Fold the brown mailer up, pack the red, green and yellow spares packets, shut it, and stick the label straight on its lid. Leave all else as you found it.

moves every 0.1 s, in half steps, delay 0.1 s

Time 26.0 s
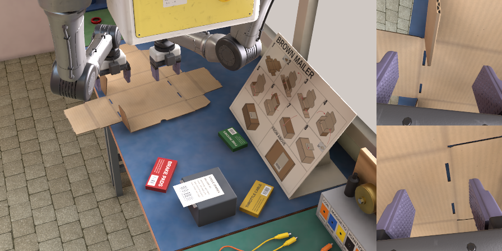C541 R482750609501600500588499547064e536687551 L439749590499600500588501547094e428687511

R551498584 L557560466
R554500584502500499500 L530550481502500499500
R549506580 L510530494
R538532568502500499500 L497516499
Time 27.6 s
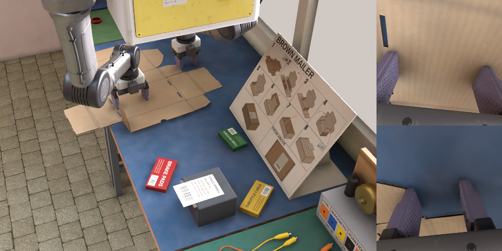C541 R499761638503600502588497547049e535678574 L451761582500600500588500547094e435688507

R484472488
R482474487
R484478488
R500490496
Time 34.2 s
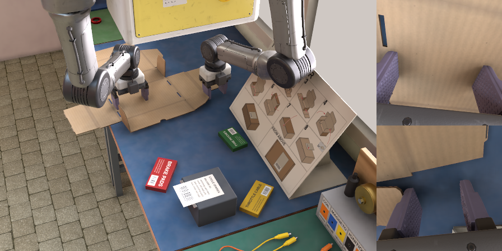C541 R523758591502600501588498547050e570687529 L451761583500600500588500547093e435688507

R455454473
R447464468
R441480464
R439494465
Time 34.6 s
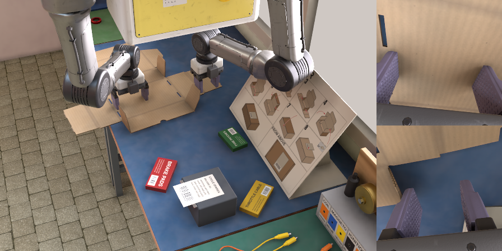C541 R514748586502600501588498548050e567687525 L451761583500600500588500547093e435688507

R442508466
R447524470
R456538474
R463548479
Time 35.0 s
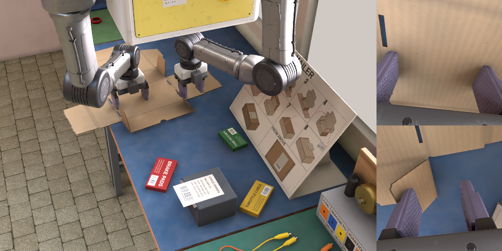C541 R501750579502600501588498548050e558689522 L451761583500600500588500547093e436688507

R479544487
R492532493
R499516498
R500500500
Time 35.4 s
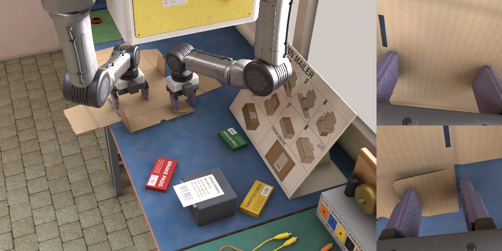C541 R496759576502600501588498548050e553689523 L451761583500600500588500547093e435688507

R500466500
R500432500
R503418501
R502420499
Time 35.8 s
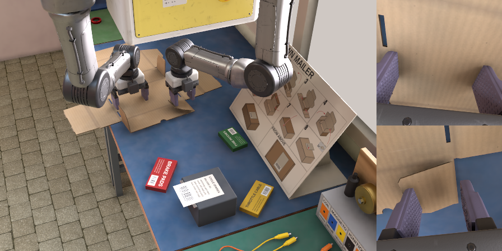C541 R496749576502600501588498548050e555689521 L451761583500600500588500547093e436688507

R502450499
hold
hold
R503500501
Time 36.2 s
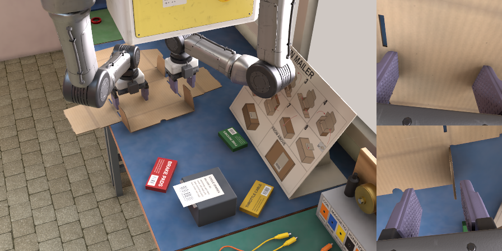C541 R496741576502600501588498548050e555689520 L451761583500600500588500547093e436688507

hold
hold
R503500501
hold
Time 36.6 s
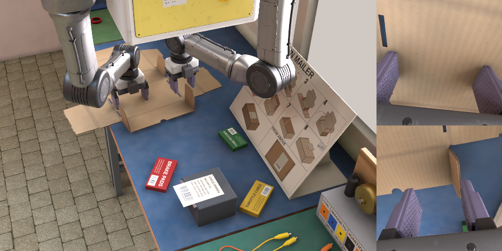C541 R496741576502600501588498548050e555689520 L451761583500600500588500547093e436688507

hold
hold
R528492477488502495460 L500522496
R556486453479502491460 L500522496500500500500
R565500445476500490460 L500524496
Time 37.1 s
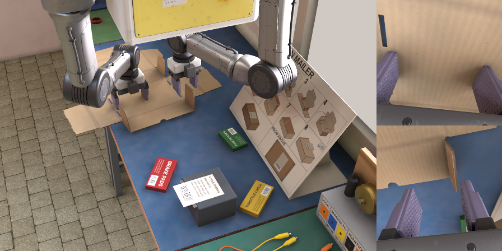C541 R500739573504600495588498547050e556688519 L451761583500600500588500547093e436688507

R556524453476500490460
R531554473484502493460
R509572495
R497548511
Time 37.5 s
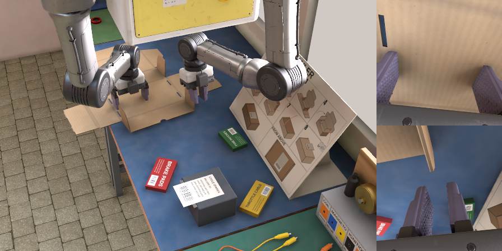C541 R509747565510598482588500547017e561687515 L451761583500600500588500547093e435688507

R493508520
R488478527504500503500
R484464532505500504500
R479464540506500503500
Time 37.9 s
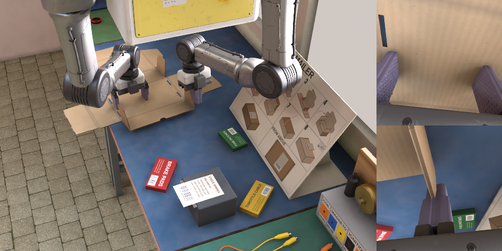C541 R506747570509598483588500547000e558688520 L451761583500600500588500547093e436688507

R476468548508500502500
R474478551509500504500
R472486557507500505500 L501524493
R470496558507500505500
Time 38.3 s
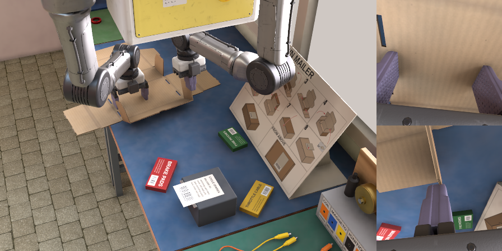C541 R502742578507599487588500547000e555689524 L451761583500600500588500548093e436688508

R469504556508500502500
R471512551506500503500
R472516548506500503500
R474520547
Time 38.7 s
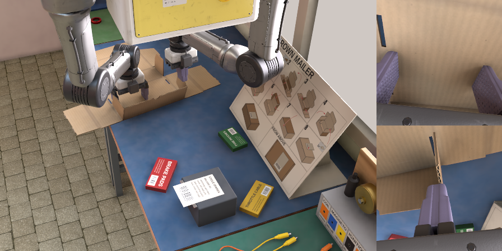C541 R495742590504600492588500547000e549689533 L451761583500600500588500548093e436688507

R475520546
R486512528
hold
R501504497
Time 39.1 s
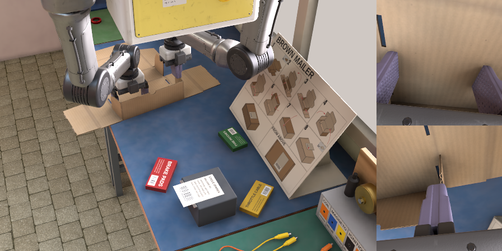C541 R490745598504600493588500547000e543689541 L451761583500600500588500548093e436688507

hold
R502498499
R495470512504498503500
R486444528506498503500
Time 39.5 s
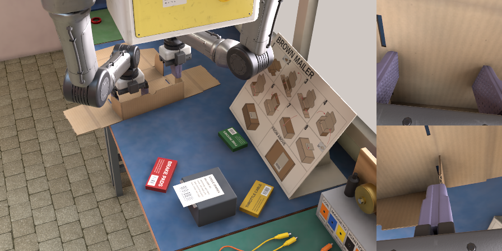C541 R490744598504600493588500547000e543689541 L451761583500600500588500548093e436688507

R469458556510500506500
R455486580513500507500
R451502592514498508500
R451504592514498508500
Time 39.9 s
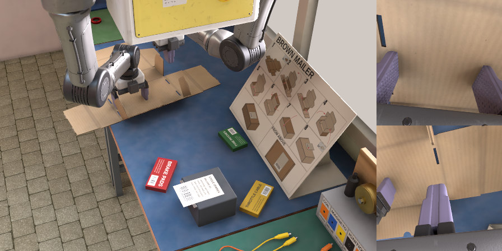C541 R482737612499600502588500548000e538687549 L451761583500600500588500548093e436688507

R451504592516498507500
R451504592517498509500
R453510588515498510500
R458524581514498508500
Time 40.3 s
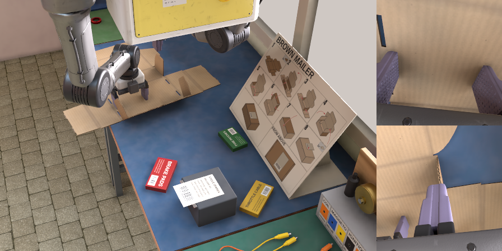C541 R471738633492599513587500549000e528681563 L451761583500600500588500548093e436688507

R476556548509498504500
R494582510
R508560486
R512514480
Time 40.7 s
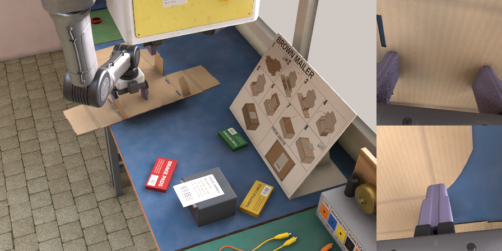C541 R466750641490598517587500550000e519674574 L451761583500600500588500548093e436688507

R518482471497500499500
R522468465496500497500
R527468458494500497500
R530476451493500495500
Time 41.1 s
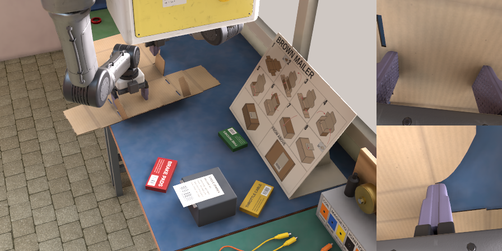C541 R469745636490598517587500550000e524678568 L451761583500600500588500548093e436688507

R534490442490500494500
R538500437490500494500
R539508435490500494500
R536516434490500494500
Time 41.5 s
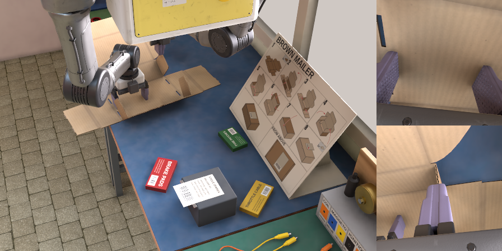C541 R476739624493599511587500550000e533684557 L451761583500600500588500548093e436688507

R533522436492500493500
R531524441493500495500
R531526444
R529526449496500497500
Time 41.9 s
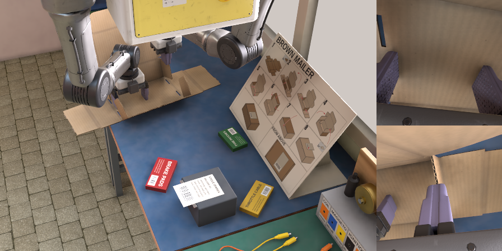C541 R481742614496600507587500550000e537687551 L451761583500600500588500548093e436688507

R520522466
hold
hold
R503510494 L501500493500502500460
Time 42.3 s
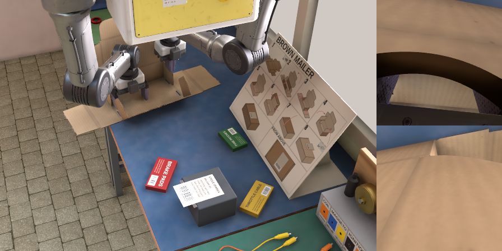C541 R484745609496600506587500550000e540688546 L451761583500600500588500548093e436688507

R505514493 L501476493500502500460e487502489
R505514493 L500454496500500500460
R503512496497502499500 L497444499
L502446499500500500460
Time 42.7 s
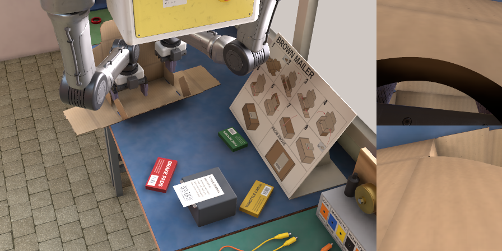C541 R485745608496600507587500550000e541688545 L451754582500600500588500547087e434688505

L502448499500500500460
R504512495499500498500 L499446498500500500460
L496448493498500501460
L493458479498500501460
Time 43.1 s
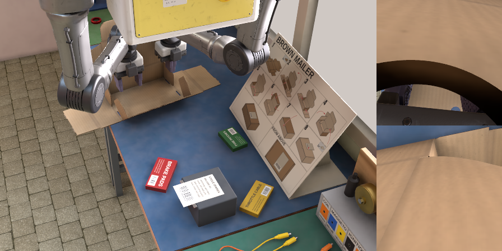C541 R485745608496600507587500549000e541688545 L451742582500600501588500547051e433689503

L491470464499498498460
L489482451499498498462
L485492449
L484498447500498500500
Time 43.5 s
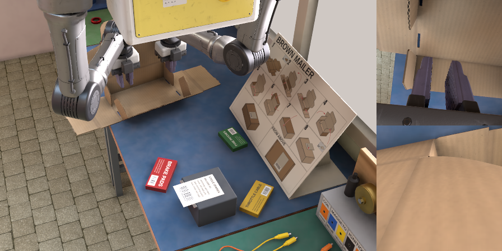C541 R485745608496600507587500549000e541688545 L449736574500600500588500548015e431689496

L484500447
L486506451
L486514459498498501500
L491520475
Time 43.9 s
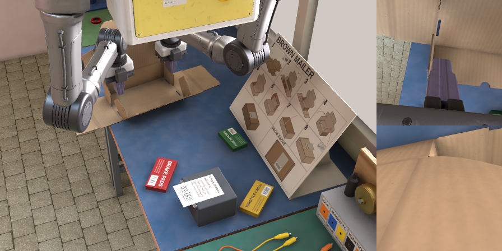C541 R485745608496600507587500549000e541688545 L445737562500600500587500549000e427689483

L495522496
L493518516
L488512527
L484516529
